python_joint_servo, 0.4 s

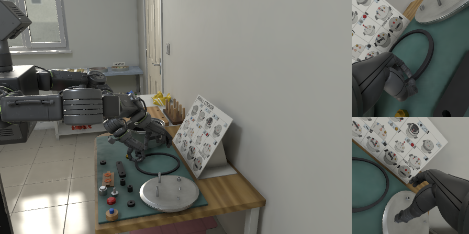R joints 101 39 -111 107 56 -61 81, 564 -117 157, 0 3 -100, 100 2 0, 75, tips 13 -4 104, 20 83 105, 6 83 105, -8 34 55, -18 33 50. L joints 82 29 -114 106 33 -54 84, 502 41 14, 0 1 -100, -94 33 0, 0, tips 15 -30 90, 16 -45 92, 5 -37 55, -8 -34 49, -18 -33 44. Torso joints 715. Base. Camera 375 -1097 624, 24 91 -33, 97 -26 0
right.servo_j([1.766, 0.673, -1.944, 1.868, 0.984, -1.065, 1.407])
right.gripper.move(0.075)
right.move_thumb(0.013, -0.004, 0.104)
right.move_index(0.020, 0.083, 0.105)
right.move_middle(0.006, 0.083, 0.105)
right.move_ring(-0.008, 0.034, 0.055)
right.move_little(-0.018, 0.033, 0.050)
left.servo_j([1.425, 0.514, -1.997, 1.845, 0.569, -0.941, 1.461])
left.gripper.move(0.000)
left.move_thumb(0.015, -0.030, 0.090)
left.move_index(0.016, -0.045, 0.092)
left.move_middle(0.005, -0.037, 0.055)
left.move_ring(-0.008, -0.034, 0.049)
left.move_little(-0.018, -0.033, 0.044)
torso.move(0.715)
base.move(0.000, 0.000, 0.000)

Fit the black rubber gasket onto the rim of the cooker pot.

right.servo_j([1.761, 0.842, -1.862, 1.813, 1.372, -0.744, 0.939])
right.move_thumb(0.013, -0.005, 0.104)
right.move_index(0.020, 0.084, 0.105)
left.servo_j([1.601, 0.507, -1.954, 1.860, 0.808, -0.964, 1.352])
left.move_thumb(0.015, -0.037, 0.086)
left.move_index(0.017, -0.038, 0.088)
left.move_middle(0.005, -0.038, 0.053)
left.move_ring(-0.009, -0.035, 0.047)
left.move_little(-0.018, -0.035, 0.043)
torso.move(0.714)
